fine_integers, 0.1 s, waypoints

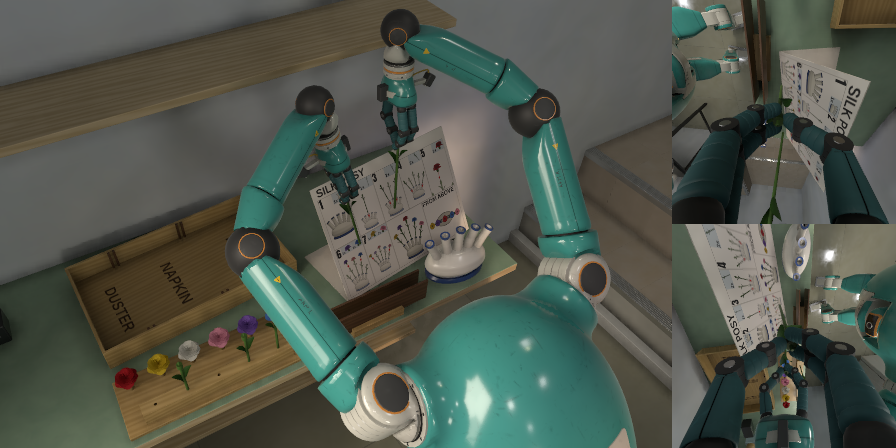R 492 -115 423, -7 1 -100, -100 7 7, 0, tips 0 -5 144, 12 9 147, -12 13 148. L 502 14 328, -8 -22 -97, 100 -7 -7, 0, tips 0 7 145, 12 -11 147, -12 -10 147. Base. Camera -279 550 1159, 60 -39 -70, -56 -83 -1
49203,-11464,42322,21145,-22618,-840,0,0,-528,14430,1152,881,14660,-1151,1283,14803,50180,1356,32756,22015,20649,-3200,0,0,655,14494,1152,-1079,14684,-1151,-959,14667,0,0,0

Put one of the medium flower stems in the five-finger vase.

49255,-11317,42290,21164,-22581,-774,17,0,-8,14217,1151,681,14586,-1151,599,14548,50152,1479,32658,21965,20765,-3065,29,0,127,14241,1151,-418,14413,-1152,-473,14489,-3066,-1909,-1314
